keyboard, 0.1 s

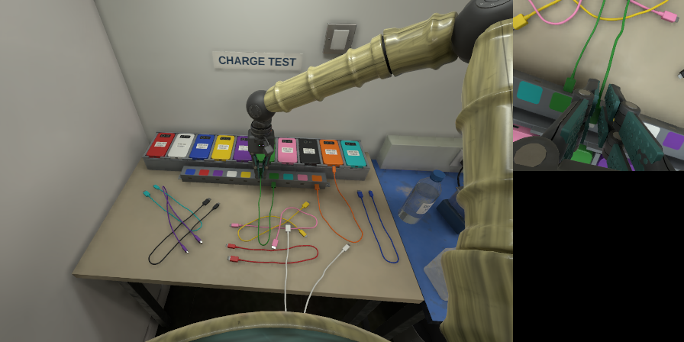R 14 593 601, 0 99 -12, -100 0 0, 11. Base. Camera 1495, 0 70 71, 100 0 0

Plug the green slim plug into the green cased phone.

> d3 f6 w9 e1 x11
